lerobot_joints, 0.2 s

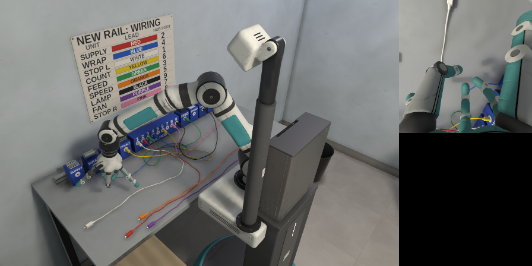R joints -44 24 96 -1 50 81, 485 411 97, 13 11 -99, 80 -60 4, 30, tips 0 -23 147, 113 -37 129, 14 19 146, -14 18 146, -112 -36 130. Torso joints 543. Base. Camera -408 811 969, 57 -60 -57, -72 -69 1
{"j1.pos": -44.2, "j2.pos": 23.9, "j3.pos": 96.5, "j4.pos": -0.7, "j5.pos": 49.8, "j6.pos": 81.5, "grip.pos": 19, "thumb_x.pos": 0.0, "thumb_y.pos": -23.1, "thumb_z.pos": 146.7, "index_x.pos": 113.3, "index_y.pos": -36.6, "index_z.pos": 128.8, "middle_x.pos": 13.6, "middle_y.pos": 18.9, "middle_z.pos": 146.4, "ring_x.pos": -13.6, "ring_y.pos": 18.4, "ring_z.pos": 146.2, "little_x.pos": -112.5, "little_y.pos": -36.4, "little_z.pos": 129.6, "t1.pos": 543.3, "forward.pos": 0.0, "left.pos": 0.0, "turn_left.pos": 0.0}

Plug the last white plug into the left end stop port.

{"j1.pos": -48.5, "j2.pos": 28.7, "j3.pos": 90.6, "j4.pos": 2.3, "j5.pos": 51.8, "j6.pos": 72.6, "grip.pos": 19, "thumb_x.pos": 0.0, "thumb_y.pos": -23.5, "thumb_z.pos": 146.2, "index_x.pos": 113.4, "index_y.pos": -36.5, "index_z.pos": 129.0, "middle_x.pos": 14.2, "middle_y.pos": 18.4, "middle_z.pos": 145.9, "ring_x.pos": -13.1, "ring_y.pos": 18.1, "ring_z.pos": 146.0, "little_x.pos": -113.2, "little_y.pos": -36.2, "little_z.pos": 129.3, "t1.pos": 543.3, "forward.pos": -0.1, "left.pos": 0.0, "turn_left.pos": 0.0}
